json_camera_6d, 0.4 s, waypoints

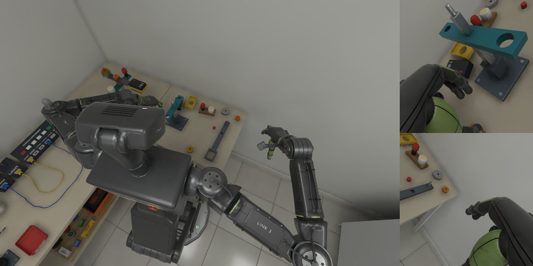R 291 48 782, 0 48 88, 2 -88 48, 96, tips 15 -12 123, 23 106 124, 6 106 125, -10 40 66, -21 39 60. L -269 -127 1089, 2 50 87, -80 54 -28, 48, tips 15 -15 124, 24 -78 125, 6 -78 125, -10 -40 66, -22 -39 60. Base. Camera 1017, -1 -48 -88
{"right": {"position": [0.291, 0.048, 0.782], "rotation": [-1.000, -0.011, 0.011, 0.015, -0.879, 0.476], "gripper": 0.096, "thumb": [0.015, -0.012, 0.123], "index": [0.023, 0.106, 0.124], "middle": [0.006, 0.106, 0.125], "ring": [-0.010, 0.040, 0.066], "little": [-0.021, 0.039, 0.060]}, "left": {"position": [-0.269, -0.127, 1.089], "rotation": [0.606, 0.683, -0.407, -0.795, 0.536, -0.284], "gripper": 0.048, "thumb": [0.015, -0.015, 0.124], "index": [0.024, -0.078, 0.125], "middle": [0.006, -0.078, 0.125], "ring": [-0.010, -0.040, 0.066], "little": [-0.022, -0.039, 0.060]}, "base": [0.000, 0.000, 0.000]}

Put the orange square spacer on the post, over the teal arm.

{"right": {"position": [0.291, 0.048, 0.782], "rotation": [-1.000, -0.011, 0.012, 0.015, -0.879, 0.476], "gripper": 0.096, "thumb": [0.015, -0.012, 0.123], "index": [0.023, 0.106, 0.124], "middle": [0.006, 0.106, 0.125], "ring": [-0.010, 0.040, 0.066], "little": [-0.021, 0.039, 0.060]}, "left": {"position": [-0.307, -0.133, 1.160], "rotation": [0.880, 0.405, -0.246, -0.474, 0.772, -0.423], "gripper": 0.048, "thumb": [0.015, -0.015, 0.124], "index": [0.023, -0.078, 0.125], "middle": [0.006, -0.078, 0.125], "ring": [-0.010, -0.040, 0.066], "little": [-0.022, -0.040, 0.060]}, "base": [0.000, 0.000, 0.000]}
